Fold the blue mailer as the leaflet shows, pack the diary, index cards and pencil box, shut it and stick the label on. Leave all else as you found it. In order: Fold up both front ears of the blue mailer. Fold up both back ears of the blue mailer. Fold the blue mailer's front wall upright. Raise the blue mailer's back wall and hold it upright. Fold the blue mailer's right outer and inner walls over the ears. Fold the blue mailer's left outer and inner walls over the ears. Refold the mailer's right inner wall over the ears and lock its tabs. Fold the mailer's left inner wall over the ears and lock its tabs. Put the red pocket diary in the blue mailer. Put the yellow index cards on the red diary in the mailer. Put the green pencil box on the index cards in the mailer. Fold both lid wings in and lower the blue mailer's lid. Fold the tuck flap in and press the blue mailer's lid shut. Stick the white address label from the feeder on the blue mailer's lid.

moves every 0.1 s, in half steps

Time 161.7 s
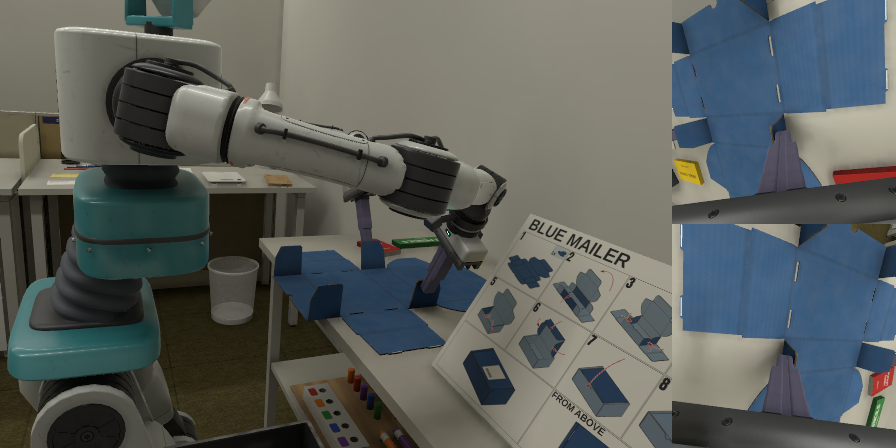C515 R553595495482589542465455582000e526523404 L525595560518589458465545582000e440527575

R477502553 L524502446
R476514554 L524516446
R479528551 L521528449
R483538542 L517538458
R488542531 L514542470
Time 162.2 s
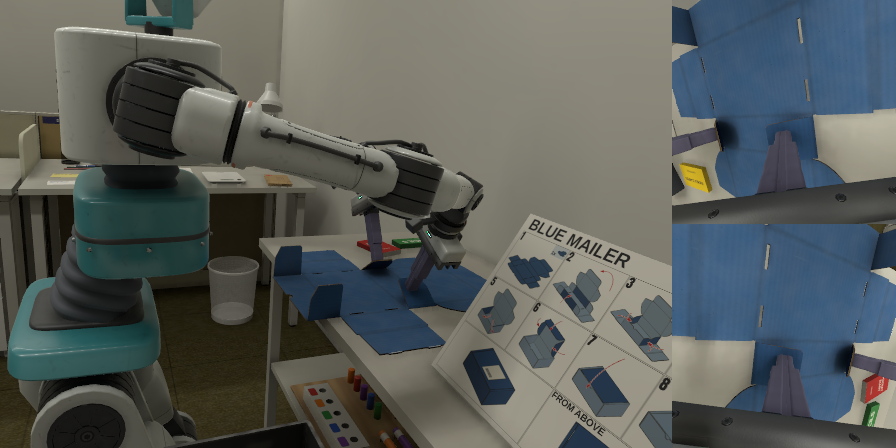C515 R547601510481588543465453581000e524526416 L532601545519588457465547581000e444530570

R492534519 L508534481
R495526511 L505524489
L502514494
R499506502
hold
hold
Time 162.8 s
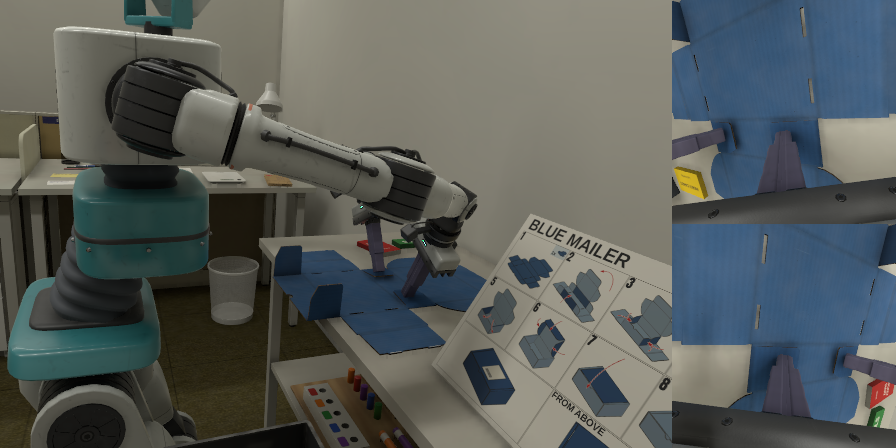C515 R546605512482588543465453581000e522529419 L533605543519588457465547581000e446533568

R502488494 L498486506e500486507
R506470485 L493468517502500501500
R515452469492500497500 L486452534508500503500
R521448453485500494500e515450476 L479450547514500508500
R528460436478500489500e515444479 L473460562522500511500
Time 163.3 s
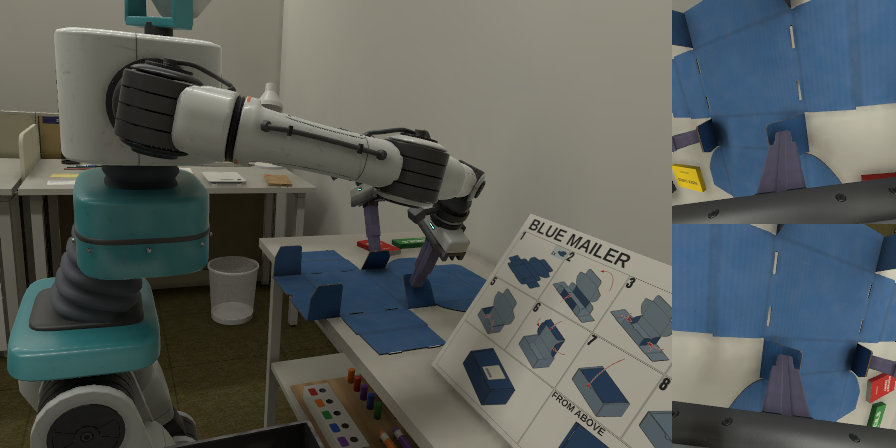C515 R550595504485592536463461585000e525522415 L529596551516592464463539584000e444527572

R528472429471502489500e507452483 L469472569528502512500
R510464441477514494500 L475470546520512502500
R486454461487528501500 L481466516507524493500
R465458470490534503500 L485464494503530490500
R452468478492534504500 L488466479501530488500
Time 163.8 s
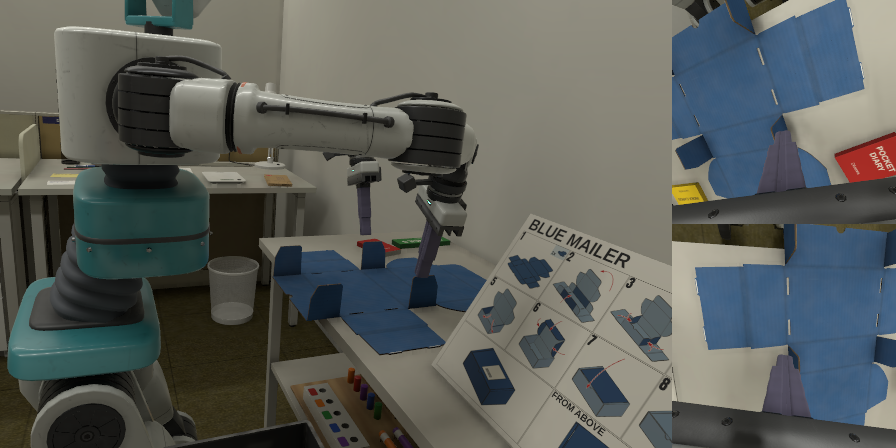C515 R547585491493597523482476595000e528510406 L523587558513596474480529594000e440520576

R443480484492534504500 L492474470501530488500
R436488489492536504500 L495482462501528488500
R434494493492536504500 L497488459501528488500
R436498494492534504500 L498494457501530488500
R435502495492534504500 L500498456501530488500
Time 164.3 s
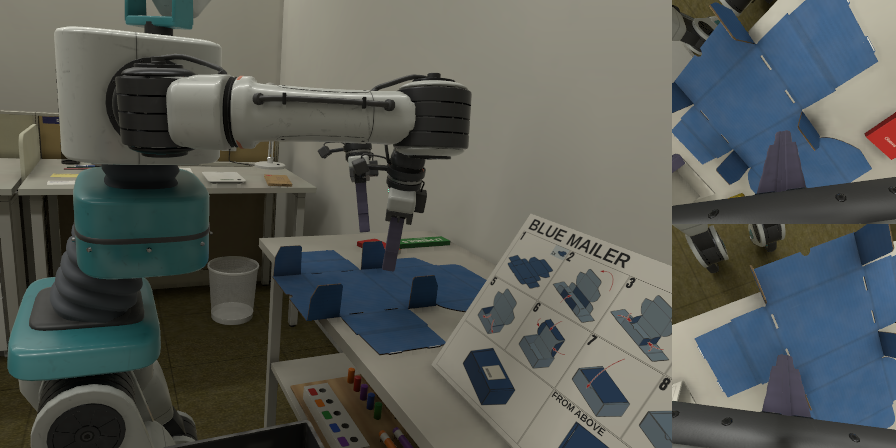C515 R529583488497598518515483597000e528505402 L522583547516594471511528595000e437520578

R433500497493534503540 L500500456501528488540e500502500
R433500494493534503540e498482513 L501500457501528488540e500498500
R433500494492536504540e497480518 L501498457502528487540
R435500495494536505540 L501500454501528488540
R435500495492534504540 L501502457501528488540
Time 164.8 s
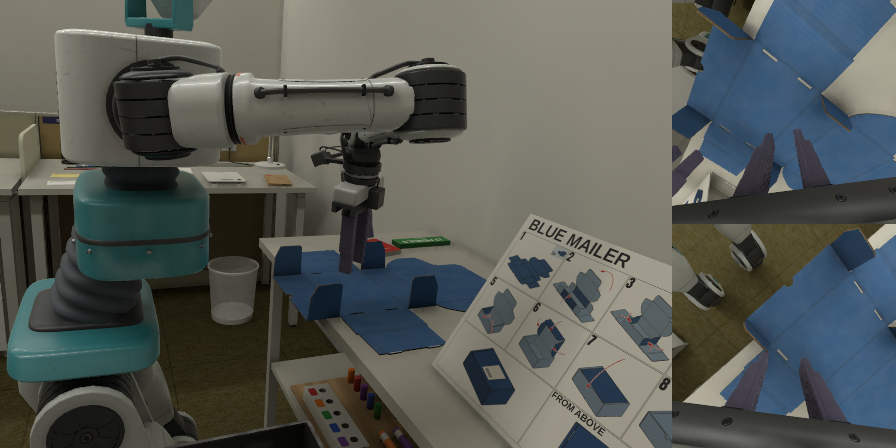C515 R511583487499599512547490588055e527501406 L522583535519593467539523589040e437521577

R435500495492534504524 L501504457501530488540
R433502494492536504500 L498508457501530488534
R433502494493536503500 L500514458501528488500
R433504497493534503500 L499518460502528487500
R435512498492534504500 L498524464502528487500
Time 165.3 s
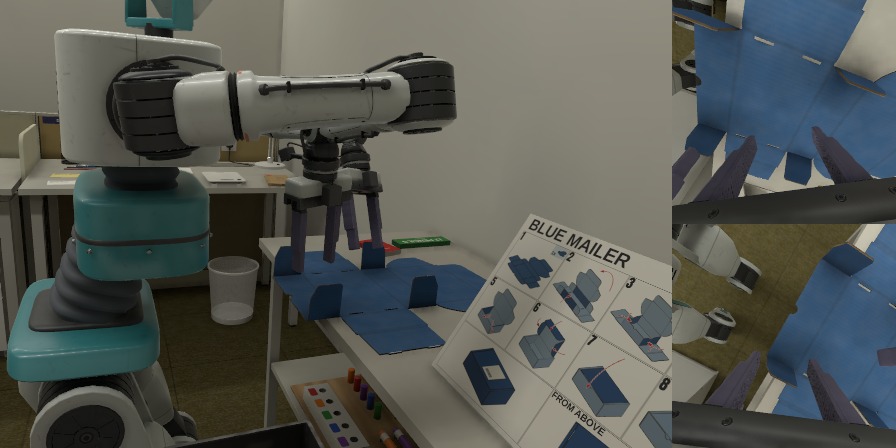C515 R493584486500600505573497568069e526499416 L522586523520591464565516574082e439524576

R437522499492534504500 L498528469501528488500
R443534501495536504500 L497532473501530488500
R448544505495534504500 L497536476501530488500
R457552506493528503500 L497538480501528488500e499516494
R466556510495524504500 L496540485502528487500e498514496
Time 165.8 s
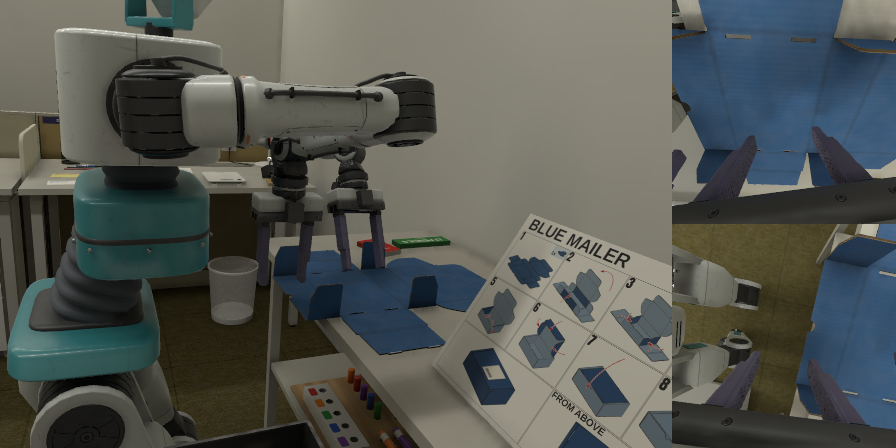C515 R478595487497600499590503543069e522504428 L521596517519589459584506553082e440529574

R470556511 L494540488502528487500
R476552510500504500500 L495538489501526488500
R488530506 L497522493500516493500
R496508502
hold
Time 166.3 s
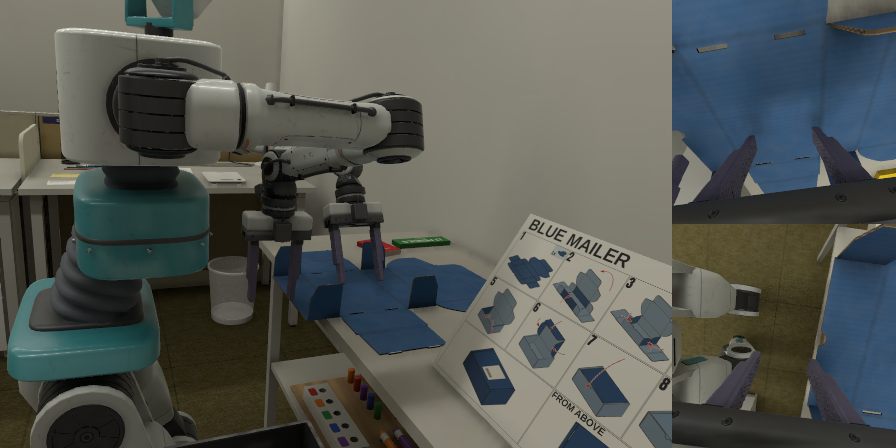C515 R474604488497600498592503539069e520511434 L520602515519588457592500539082e439533573

hold
R500508500 L500518500
R501518498 L499534502
R500522497 L497534500
R500518500 L500524500
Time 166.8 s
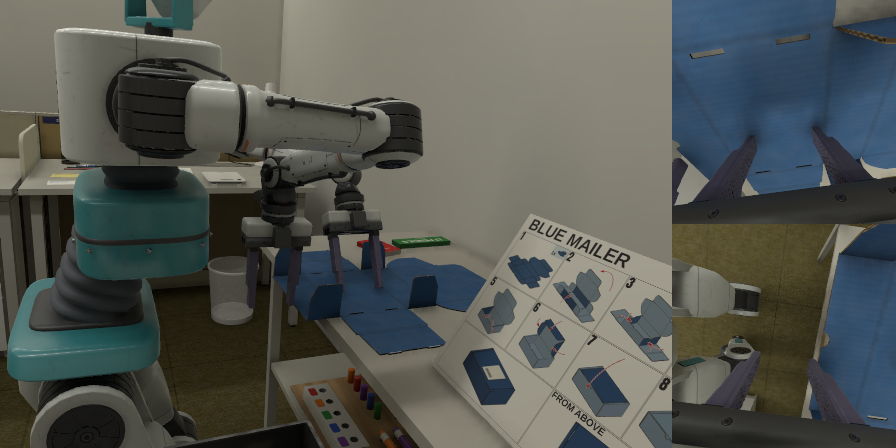C515 R474607488497600498592503539069e520513434 L520607515519588456592500540082e439535572

R509512504 L500520500
R520502509
R517486507
R513470506 L498520499502500501500
R516462509
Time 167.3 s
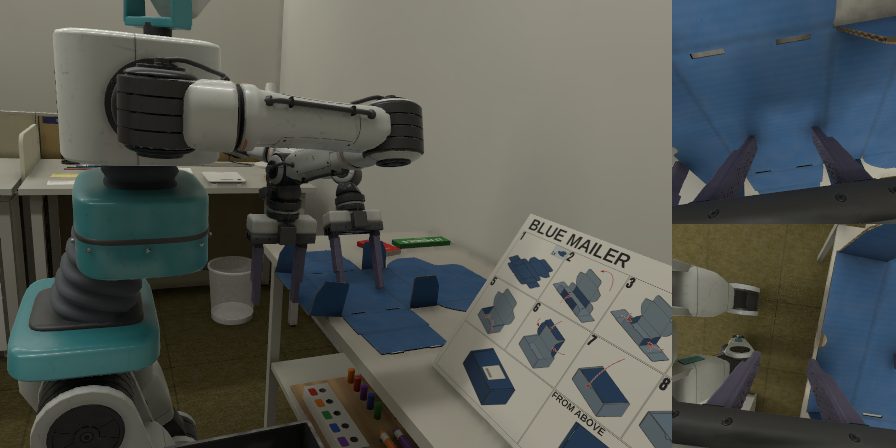C515 R476604489496600498592504540069e520512433 L521607515519588456592500540082e439536572

R520458509
R525460513e503468492 L494520498e500506497
R524466512 Le498504499
R499486502
R480508493502500497500
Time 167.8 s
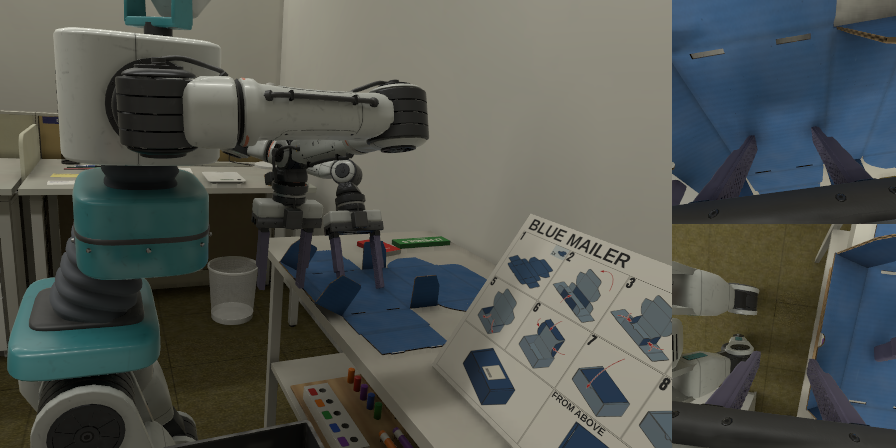C515 R478598490496600498592504539069e521507432 L521607515519588456592500540081e439535572

R508516503504498491500
R551514521508498486500
R575512533509500484500
R576514531506500485500
R549526520504500491500
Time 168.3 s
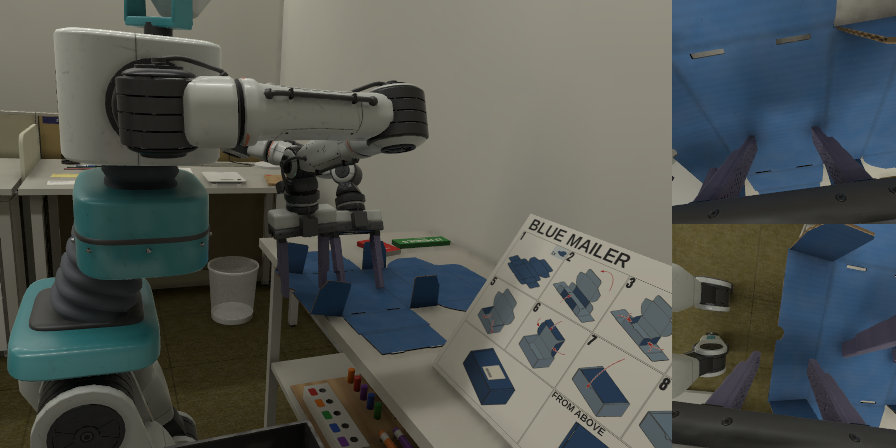C515 R492602496509600504591490540069e521507432 L521607515519588456592500540081e439535572

R520536509
R511526505
R514504508
R517484507
R517468507
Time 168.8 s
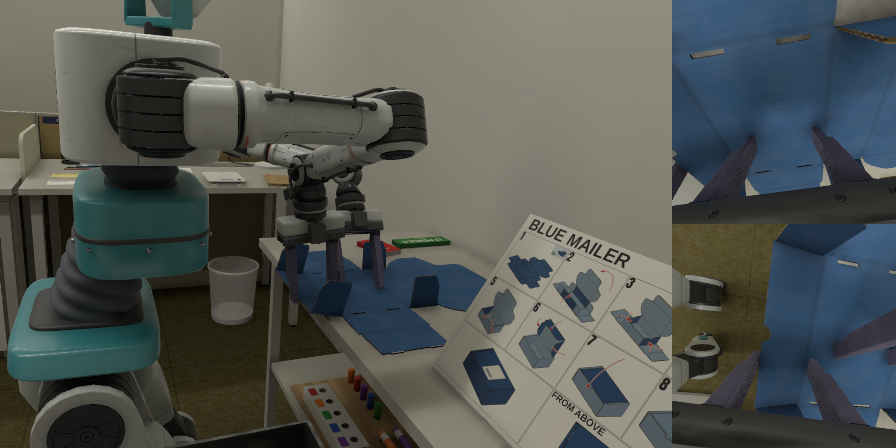C515 R495604497509600504591490540070e521509432 L521607515519588456592500540081e439535572

R520462509
R525464510
R528468512
R531472512500500500500
R526480511496500509500
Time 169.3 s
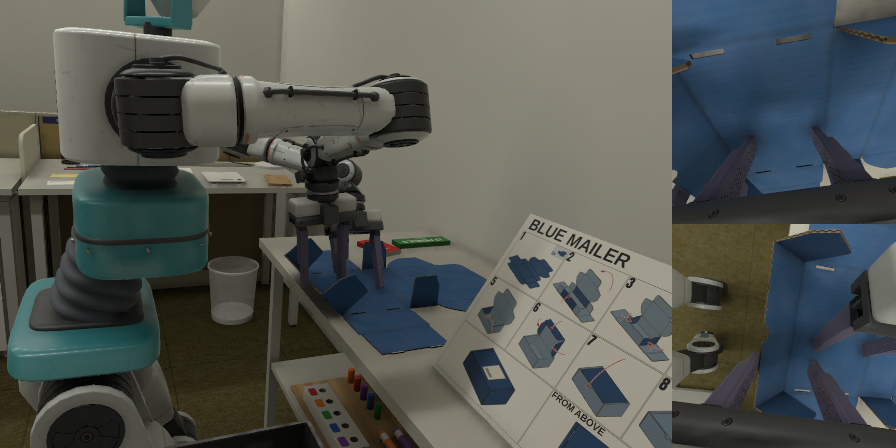C515 R500596499508600504591491540071e521505431 L521607515519588456592500540081e439535572

R517492507493500517500
R509498504496502512500
hold
hold
R503500502501500498460
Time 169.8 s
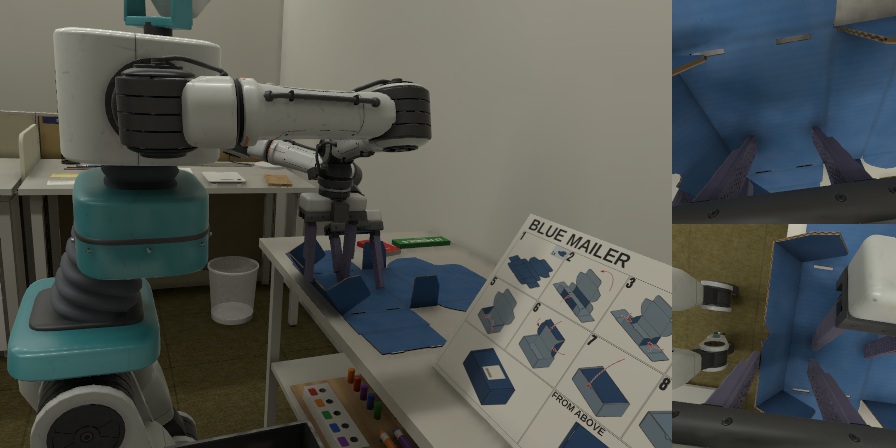C515 R501595500499600500592501540070e522507430 L521607515519588456592500540081e439535572

R503500502500500500460
R503498502500500500460
R509500504501502498460
R509504501500502497463
hold
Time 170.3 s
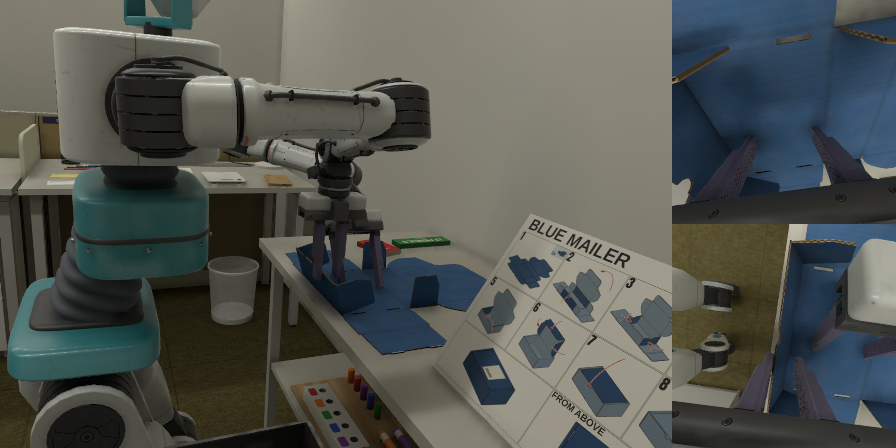C515 R501594500499600500591501540031e522507431 L521607515519588456592500540081e439535572

hold
hold
hold
hold
R500504497499500502500
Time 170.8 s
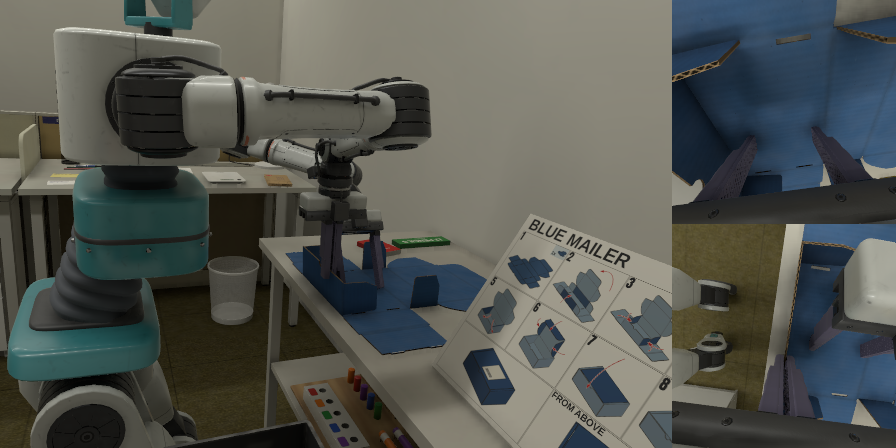C515 R502594500501600501591499540003e522506431 L521607515519588456592500540081e439535572

hold
hold
R500510497498502503500
R500516497498504503500 L496516499503500502500
R500522497 L502494504511500505500
R500528497499506502500 L511468513520500509500
